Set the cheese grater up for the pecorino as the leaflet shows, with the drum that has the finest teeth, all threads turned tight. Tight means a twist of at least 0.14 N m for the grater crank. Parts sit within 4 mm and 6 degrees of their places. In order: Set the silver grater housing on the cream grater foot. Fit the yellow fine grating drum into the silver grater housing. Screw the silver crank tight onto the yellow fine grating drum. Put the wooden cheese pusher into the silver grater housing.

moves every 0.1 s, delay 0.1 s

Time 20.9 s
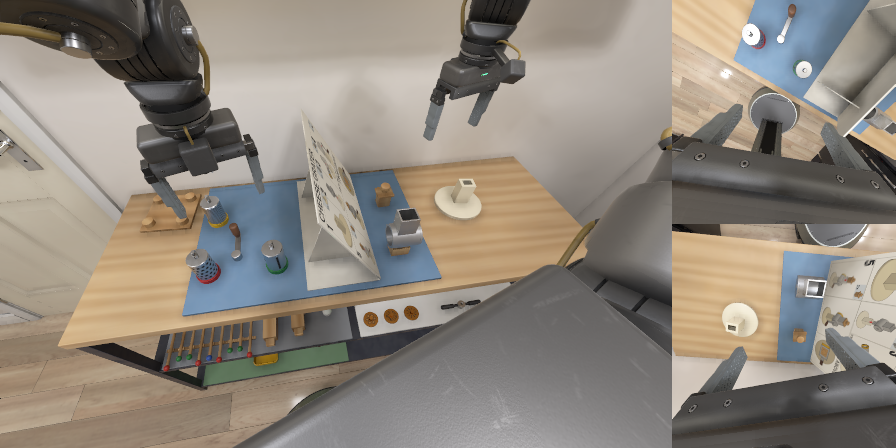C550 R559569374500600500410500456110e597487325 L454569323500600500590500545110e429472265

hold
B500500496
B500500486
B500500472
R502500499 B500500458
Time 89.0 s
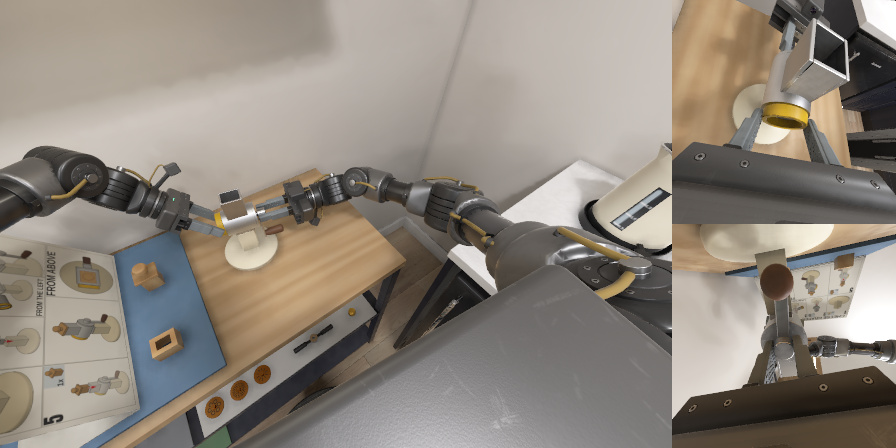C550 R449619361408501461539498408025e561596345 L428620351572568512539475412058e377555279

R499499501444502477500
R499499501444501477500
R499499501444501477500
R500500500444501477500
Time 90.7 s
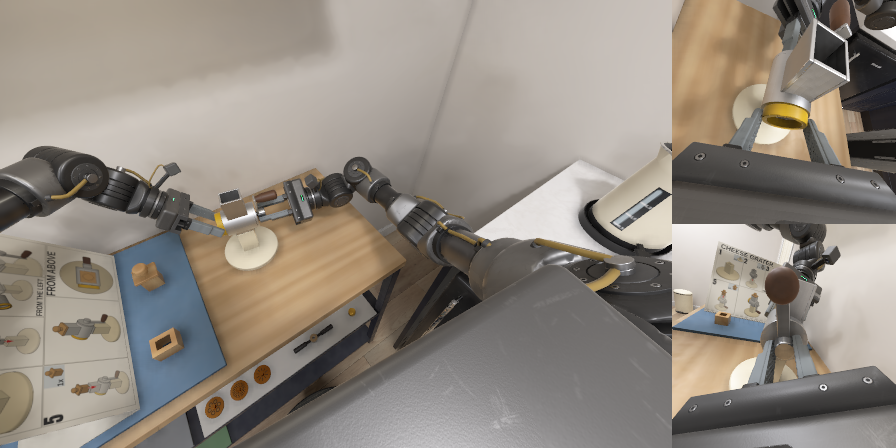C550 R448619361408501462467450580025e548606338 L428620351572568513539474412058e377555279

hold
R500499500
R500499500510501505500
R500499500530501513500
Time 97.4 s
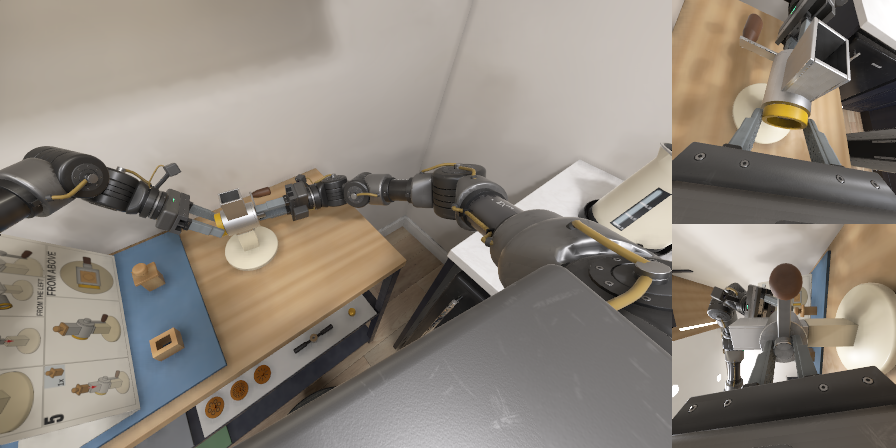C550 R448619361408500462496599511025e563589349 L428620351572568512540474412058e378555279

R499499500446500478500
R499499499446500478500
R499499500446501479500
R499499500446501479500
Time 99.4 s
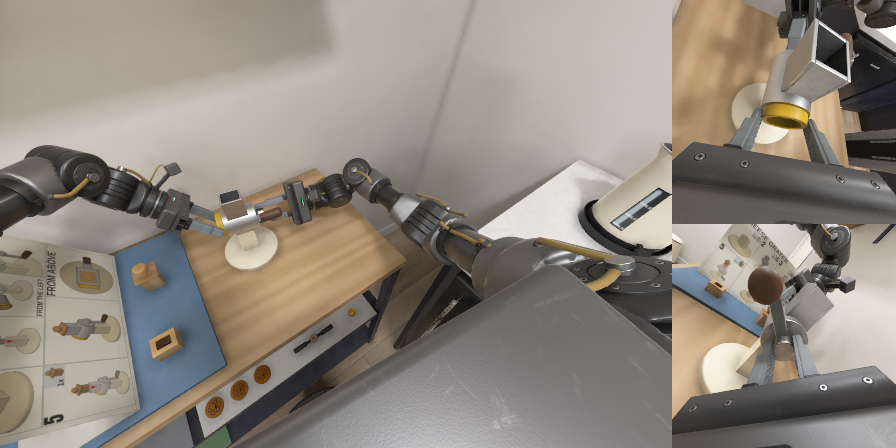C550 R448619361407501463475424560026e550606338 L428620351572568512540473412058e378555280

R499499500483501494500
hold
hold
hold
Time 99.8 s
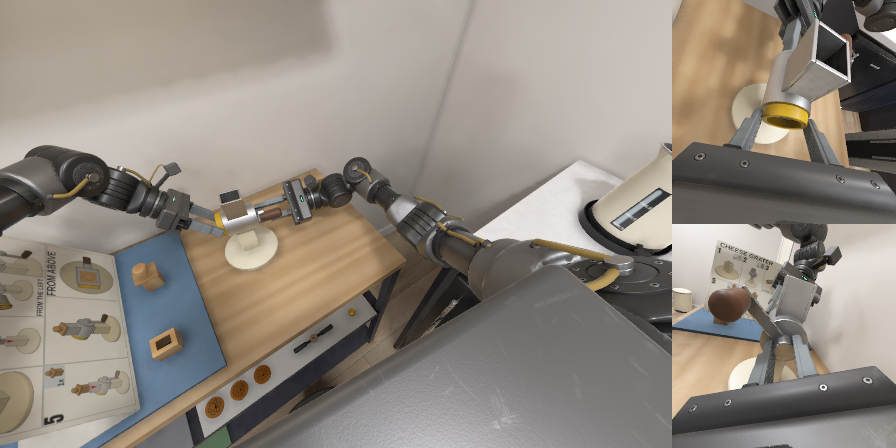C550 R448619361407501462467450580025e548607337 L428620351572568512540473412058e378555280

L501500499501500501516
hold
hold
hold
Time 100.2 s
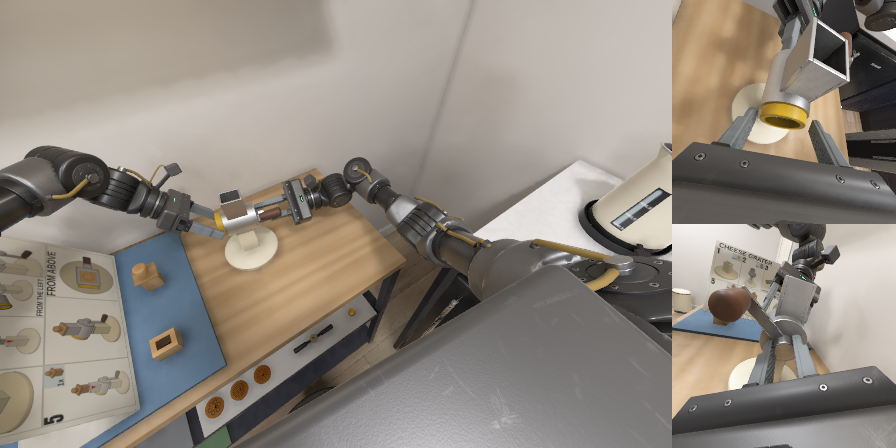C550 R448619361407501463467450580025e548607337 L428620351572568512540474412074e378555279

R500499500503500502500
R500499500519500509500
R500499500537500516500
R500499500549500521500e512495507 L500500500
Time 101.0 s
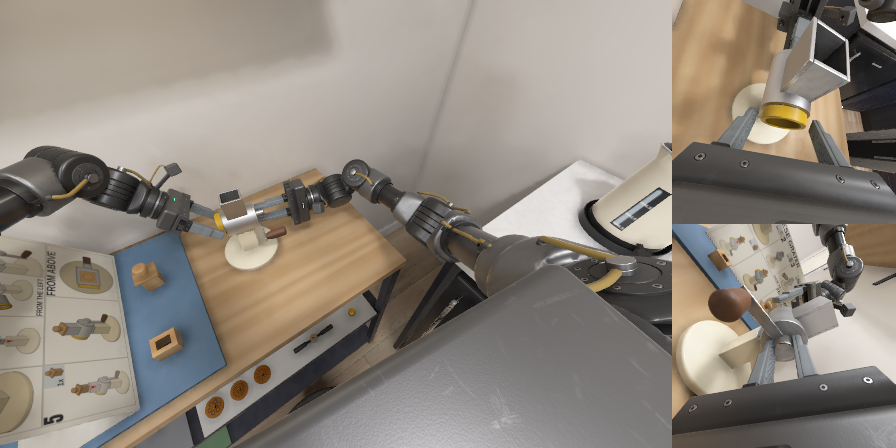C550 R448619361407500462495401512025e553605339 L428620351572568512540474412074e377555279

R500500499552500521500
R500500500552500521500
R500500500552500521500
R500501500553500520500
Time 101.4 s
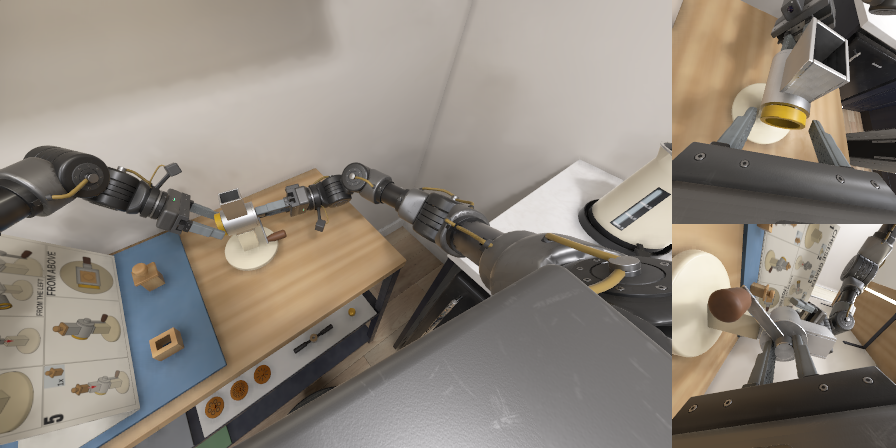C550 R448619361407499462523419446025e556602341 L428620351572569512540474412074e377555279

R500501500549500518500
R500501500532500512500
R500501500515500506519
hold
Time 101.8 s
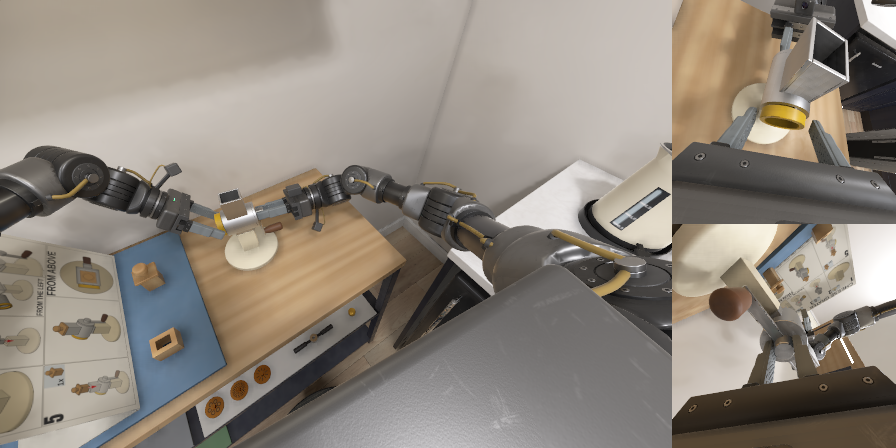C550 R448619361408499461536465414025e559599343 L428620351572569512540474412074e377555280

hold
hold
hold
hold
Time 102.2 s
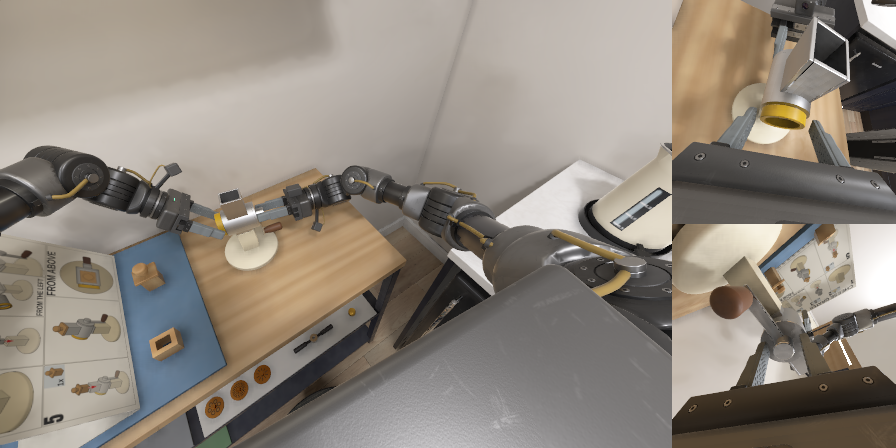C550 R448619361408499461536466413044e559599343 L428620351572568512540474412074e378555279

R502500501 L498498499
R514500506 L490490497501501500500
R527500512 L482481493504503501488
R538499517 L483479485514512504500
R543499519 L490483475524521508500
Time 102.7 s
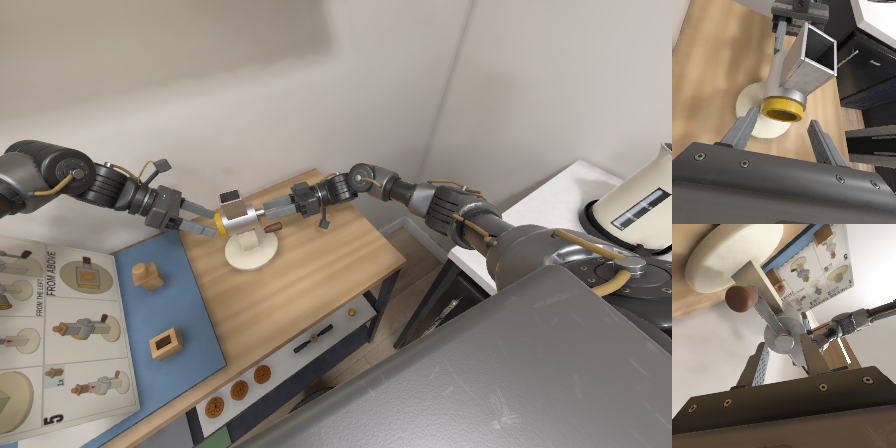C550 R455619364408500462536466413044e562598343 L424616350572569513538478410063e375552278

R547499522 L495488469531527510500
R545499522 L495491466533529511500e470481464
R530500515 L493494466533531512500e473481467
R513500507 L490496467532531513500
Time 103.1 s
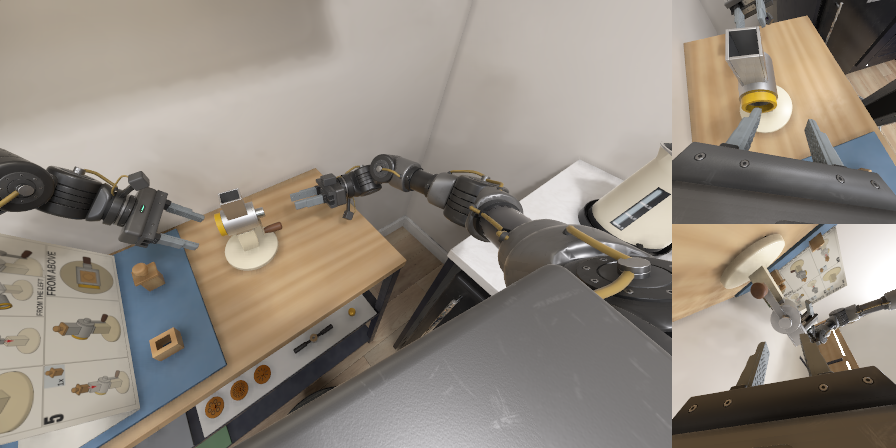C550 R472619372408500462536466413044e571593345 L421611338567572517503520402062e364546266

L485499469531532513500
L480502471531532513500
R499500499 L476505475531533514500
L473506479530533515500
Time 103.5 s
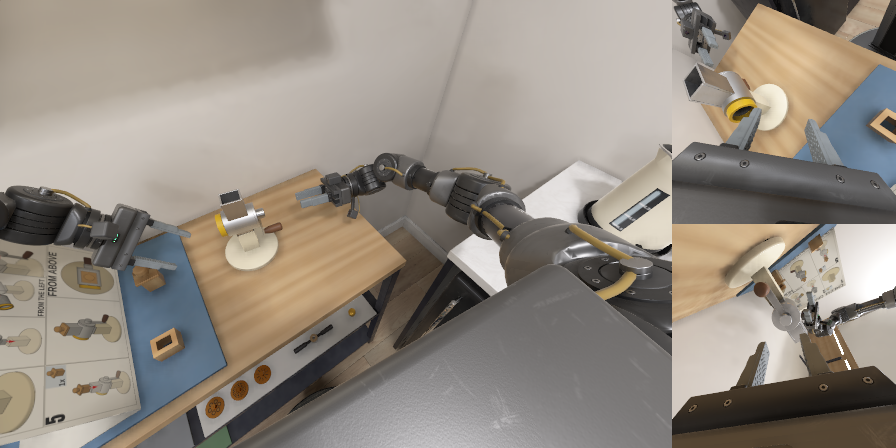C550 R473620373408500462536466413044e572592346 L415612326562576521458554427062e356541254

L470507484529533515500
L467508489528533516500
L465509493528534516500e496489487
L465508497527534517500
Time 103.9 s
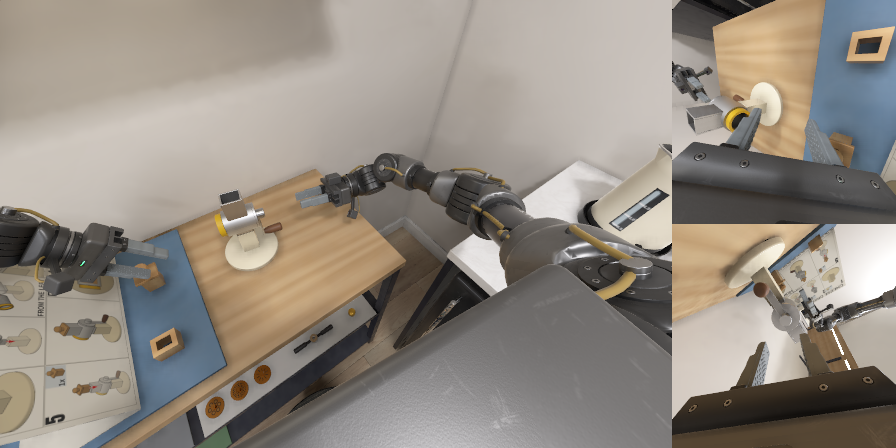C550 R473620373408500462536466413044e572592346 L403615320556579525424561478062e351538245

L464507499526534517500
L464506502526535518500
L464505504525536518500e499497496
L465505505524535518500e499499497
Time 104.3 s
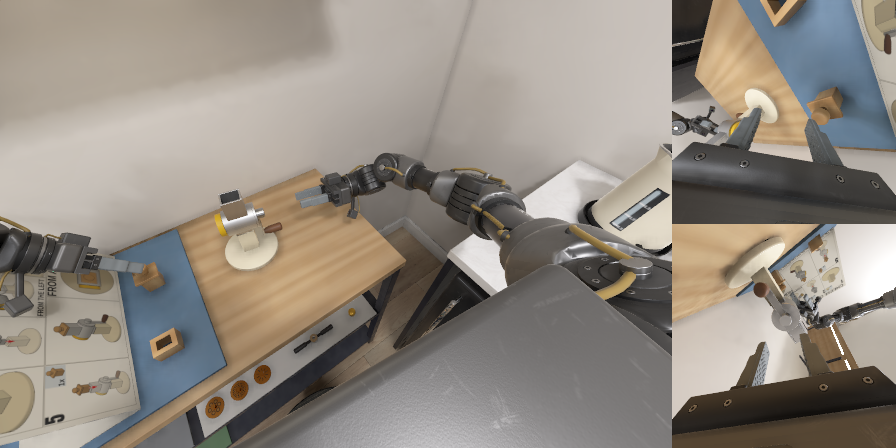C550 R473619373408500462536466413044e572592346 L389617320550581529415540535062e350534241

L467503506522533518500e499502498
L471502506520529516500e499501498
L479501505514521512500e500501500
L487501503508513507500
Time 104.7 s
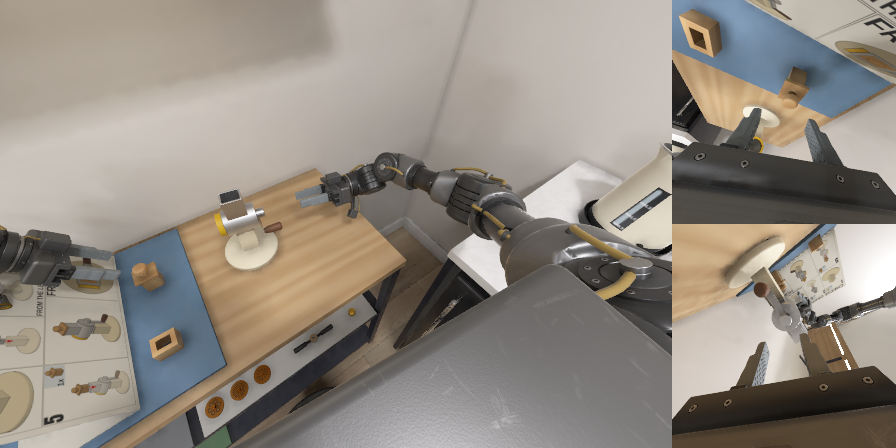C550 R473619373408500462536466413044e573592346 L377618323545583533433506574062e350533240

hold
L499500501501502501500
hold
hold
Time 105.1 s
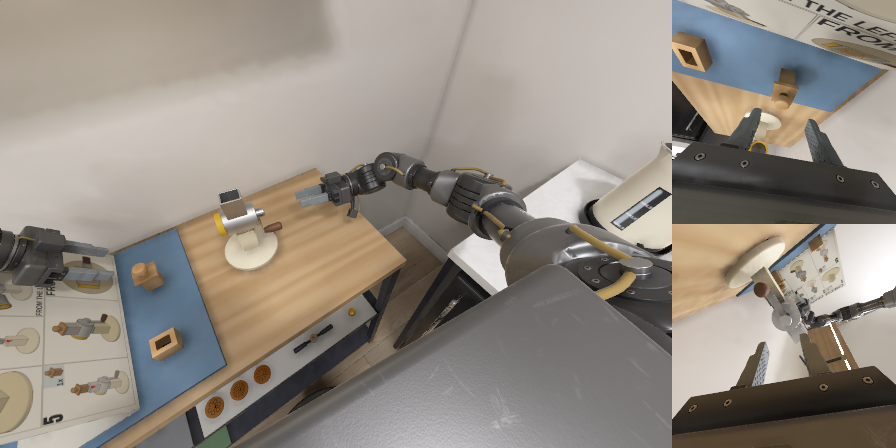C550 R473619373408500462536466413044e573592346 L375618323544584533440500580062e350533241

hold
L507514504500501500500
L515527508500502501500
L519535511
L517531511500502500500
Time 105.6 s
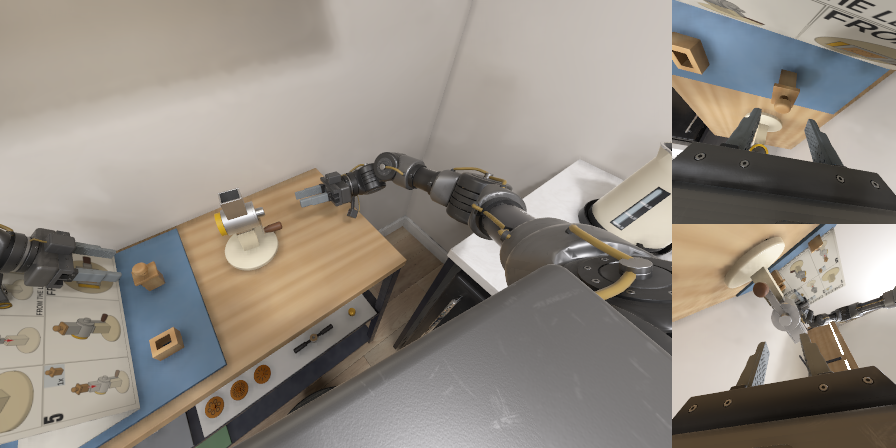C550 R473619373408500462536466413044e573592346 L377623325544584532441500581062e351536244

L513524508500501500500
L509515505
L505508503
L502504502
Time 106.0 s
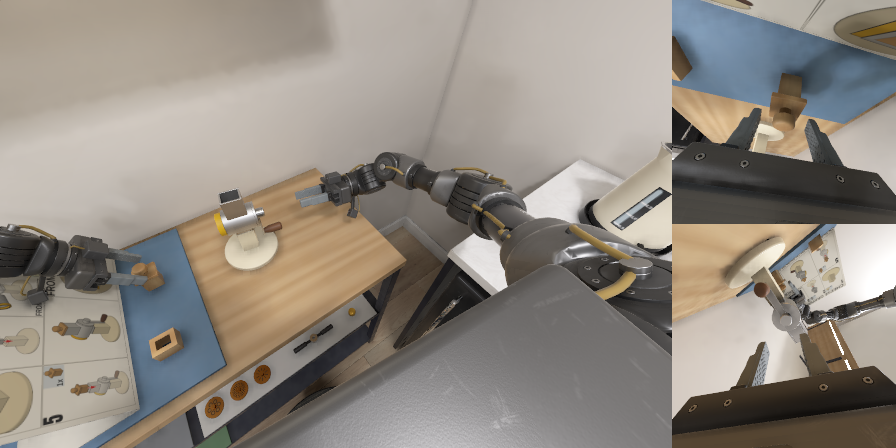C550 R473619373408500462536466413044e573592346 L383633328544584531442500582062e353542250

hold
L500501500
hold
hold
hold
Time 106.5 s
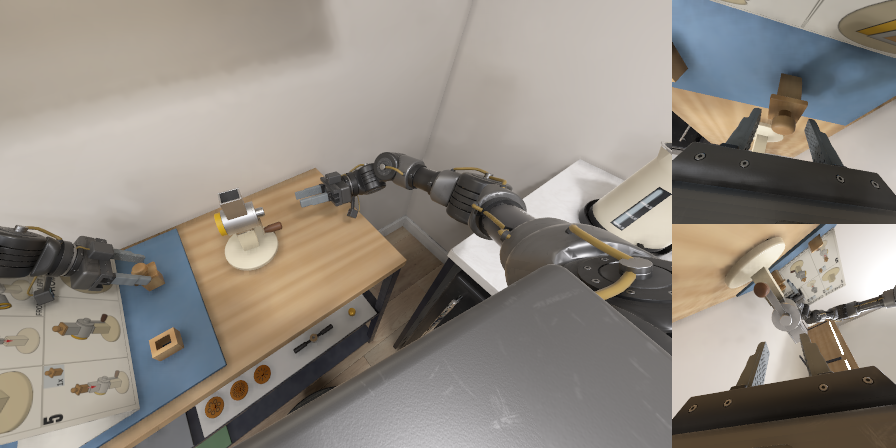C550 R473619373408500462536466413044e573592346 L383634329544584532442500581062e354543250

L500500500500500500460
L500500500500500500460
L500500500500500500460
L500499500500500500460
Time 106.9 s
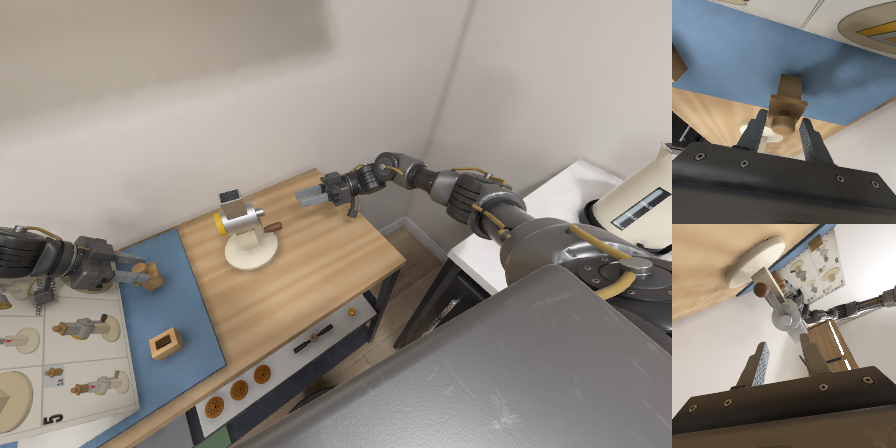C550 R473619373408500462536466413044e573592346 L383634329544584532442500581039e354543250

L500499500500500500468
hold
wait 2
L501492500
L502478500
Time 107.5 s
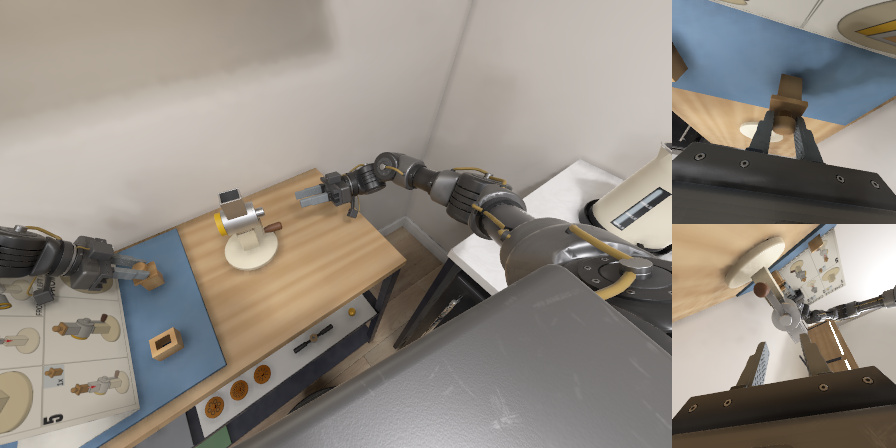C550 R473619373408500462536466413044e573592346 L383634329544584532442500581028e354543250

L508465504500501500500
L518459510500503500500
L528457515500504500500
L534455519500505500500
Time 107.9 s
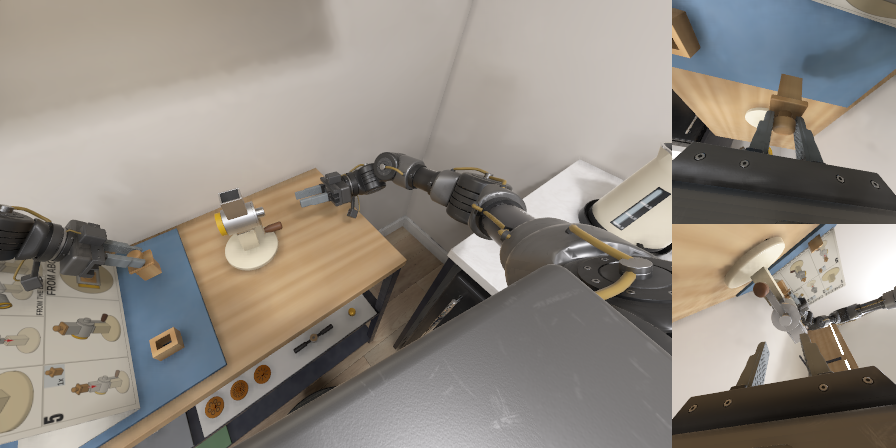C550 R473619373408500462536466413044e573592346 L388621331545584531444500583028e354537250

L535455519500505500500
L535454519500506500500
L534455518500505500500
L535455519500505500500e522471520
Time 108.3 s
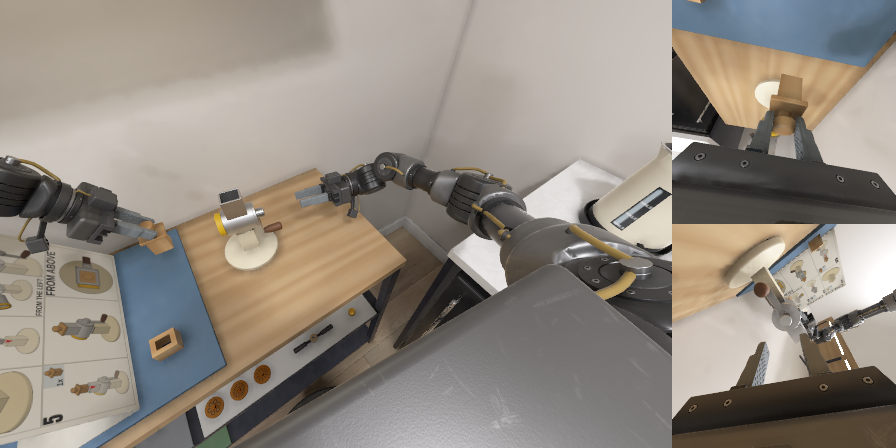C550 R473619373408500462536466413044e573592346 L401603338547584528450499586028e360527257

L535455520500505500500
L535455520500505500500
L534457518500505499500
L530460516500504499500
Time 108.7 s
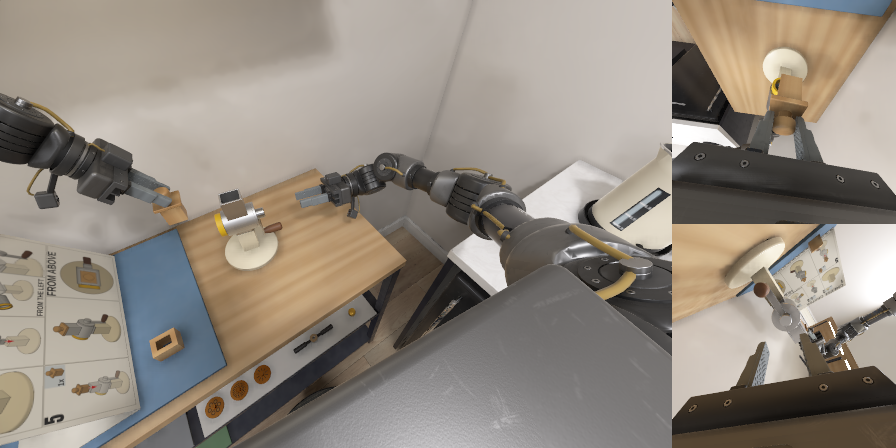C550 R473619373408499462536466413044e572592346 L415586346548584524455500590028e369516264

L523468513500504500500
L515479509
L508490504
L503497501
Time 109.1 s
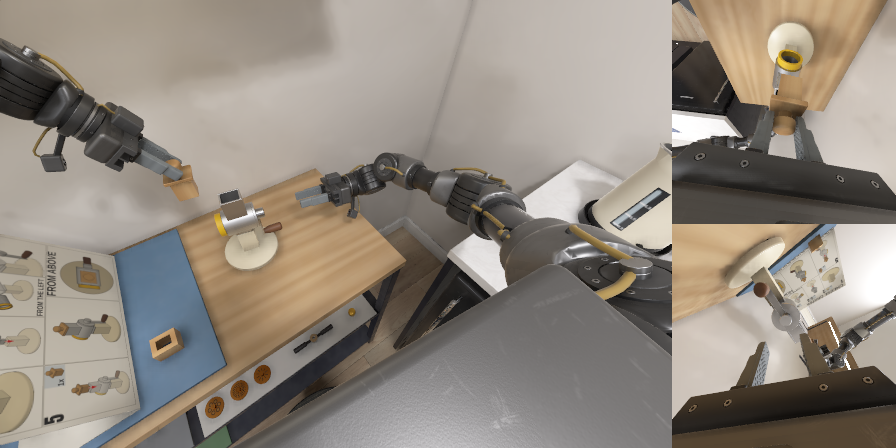C550 R473619373408499462536466413044e572592346 L423575351549584522459500591028e377509270

hold
hold
hold
hold
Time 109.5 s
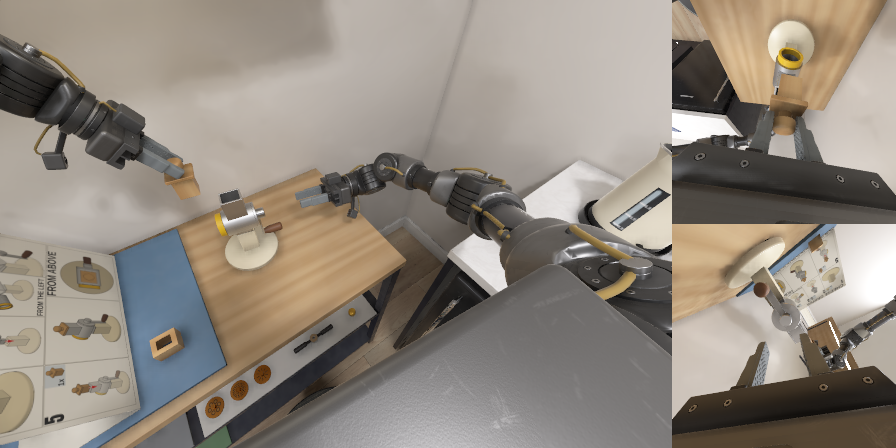C550 R473619373408500462536466413044e573592346 L423575351549584522459500591028e378509270

L511502504
L522504509
L531505512500501500500
L531505513
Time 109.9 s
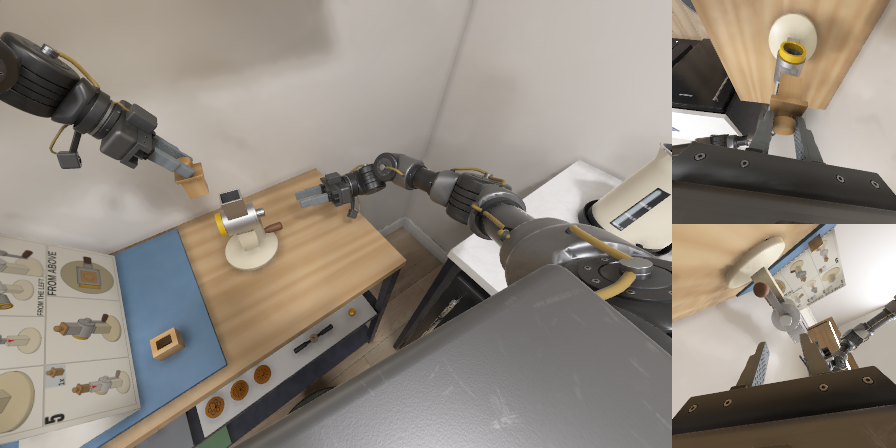C550 R473619373408500462536466413044e573592346 L429576353550584522460500591028e380510272

L527506511
L522508508501500500500
L513511505
L506513502
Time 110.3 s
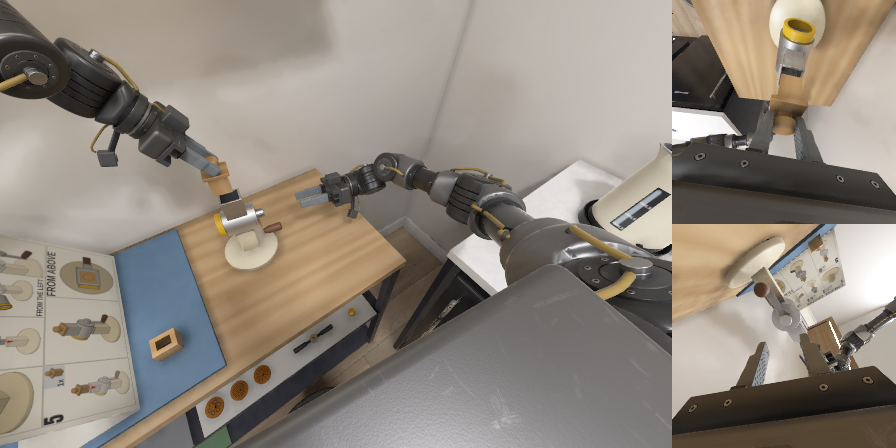C550 R473619373408500462536466413044e572592346 L439579357549584522460499592028e386512278

L501512500
L500510499
L500508499
L500507500
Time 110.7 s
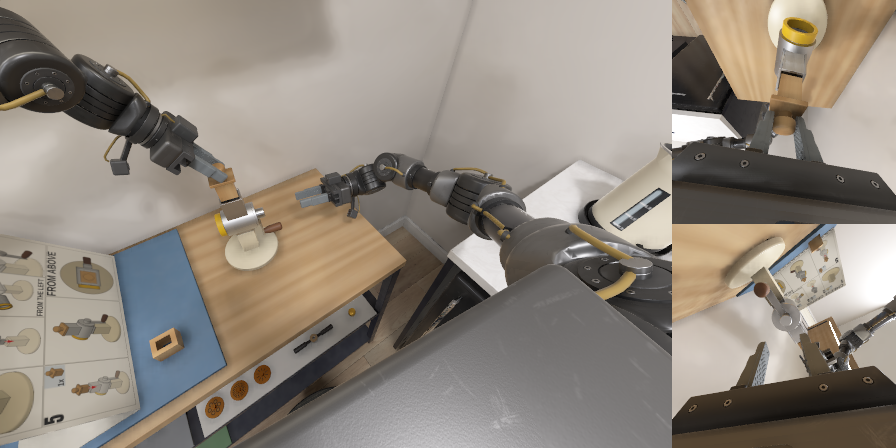C550 R473619373408500462536466413044e572592346 L440583357550584522460499592028e386514279

L500504500
hold
hold
hold
L500506500
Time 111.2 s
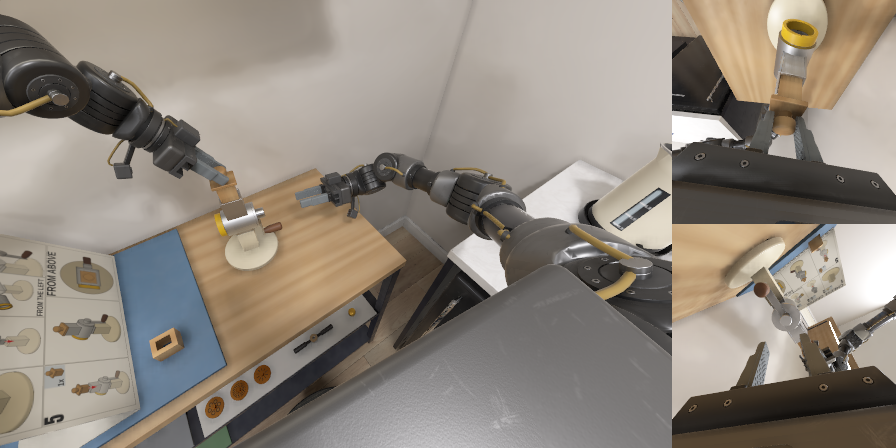C550 R473619373408500462536466413044e572592346 L440585357550584522460499592028e386516280

L500513500
L500518500
L500518499
L499516499
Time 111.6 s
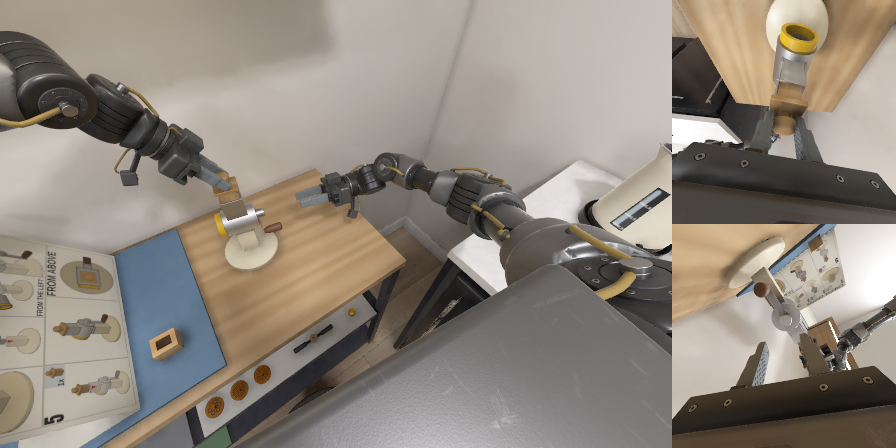C550 R473619373408500462536466413044e572592346 L440590357550584522460499592028e385518280

L500514499
L500512500
L500509500
hold
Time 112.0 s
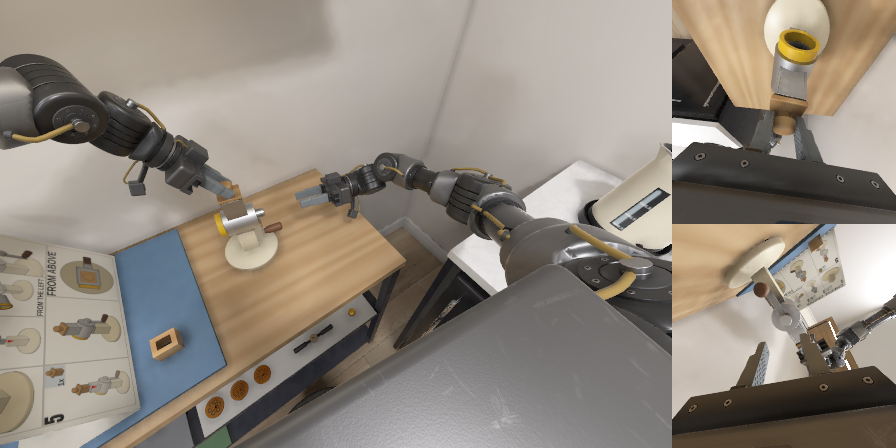C550 R473619373408500462536466413044e572592346 L440595357550584522460499592028e385522281

hold
hold
L500502500500500500526
hold
hold
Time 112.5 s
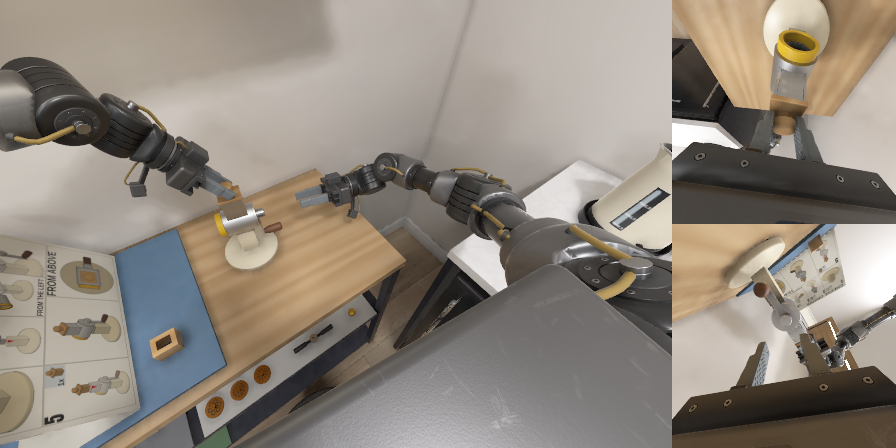C550 R473619373408500462536466413044e572592346 L439596357550584522460499592028e385522282

hold
hold
hold
L496495497
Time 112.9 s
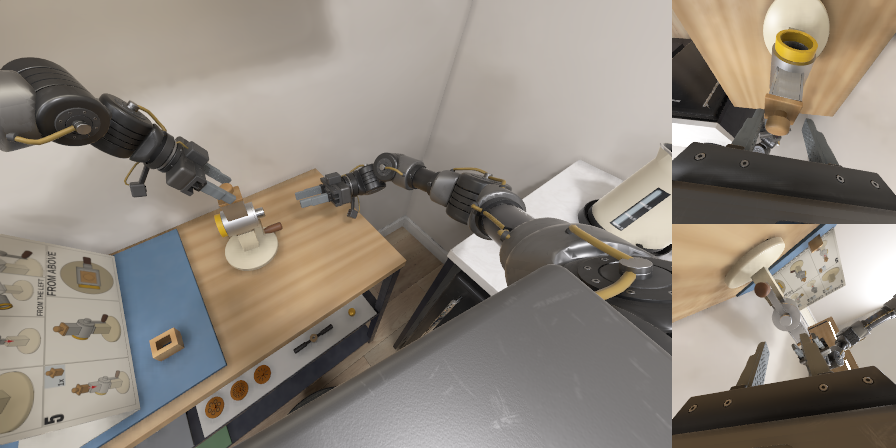C550 R473619373408500462536466413044e572592346 L439596357550584522460499592054e385522282

L489483494
L485470493
L486463493
L491461495
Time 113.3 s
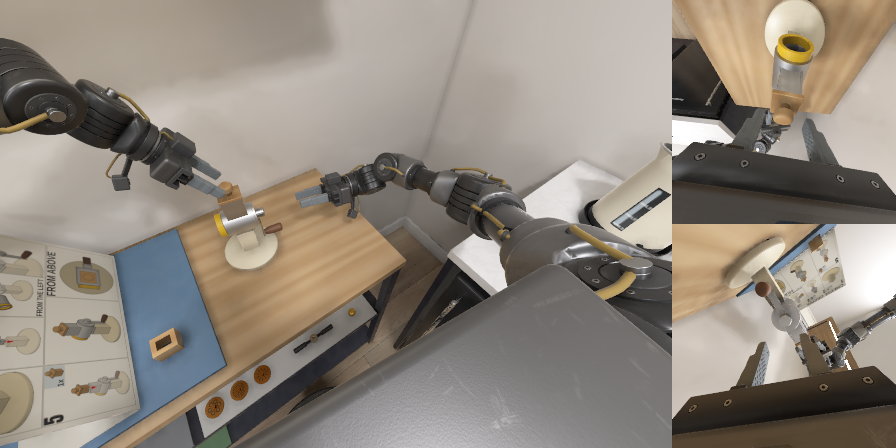C550 R473619373408500462536466413044e573592346 L436589355550584522460499592054e383519279

L495458498
L499466500
L501481500
hold
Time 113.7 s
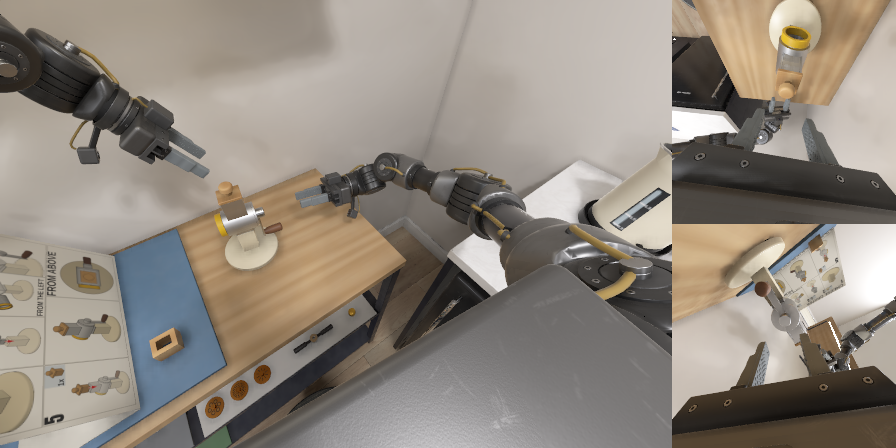C550 R473619373408499462536466413044e572592346 L434574355550584522460499592054e383510275

L499500500
hold
hold
hold
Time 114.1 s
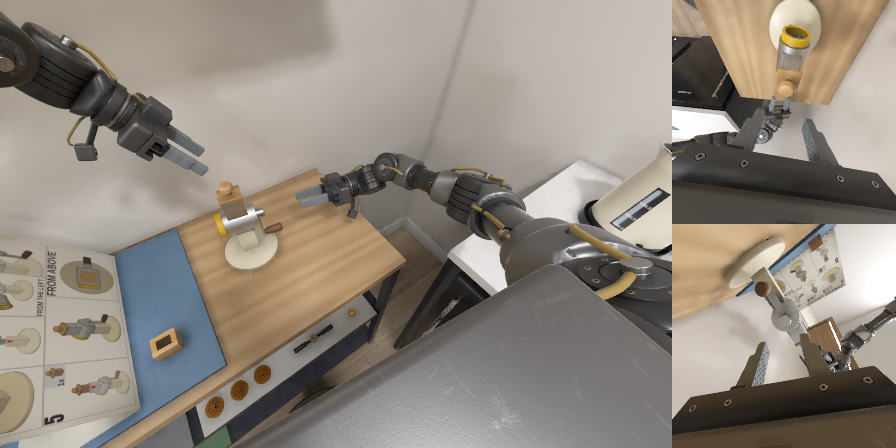C550 R473619373408500462536466413044e573592346 L434574355550584522460499592054e383509275

hold
hold
hold
hold
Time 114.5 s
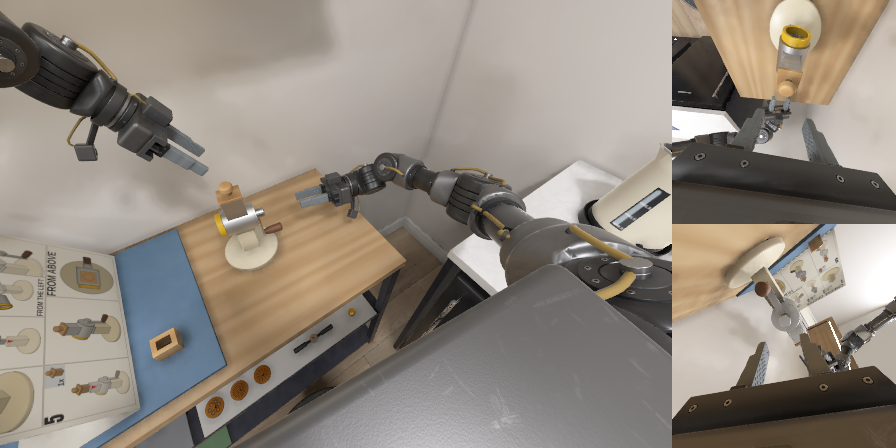C550 R473619373408500462536466413044e572592346 L434574355550584522460499592054e383509275

hold
hold
hold
hold
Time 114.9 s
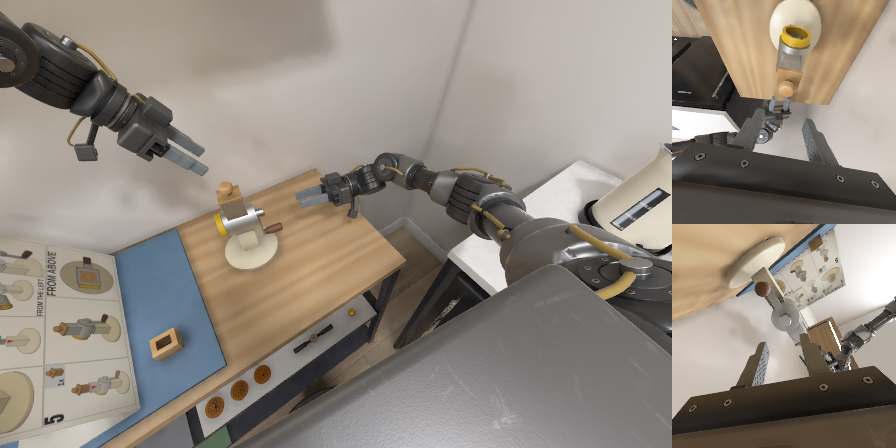C550 R473619373408500462536466413044e572592346 L434574355550584522460499592054e383509275

done
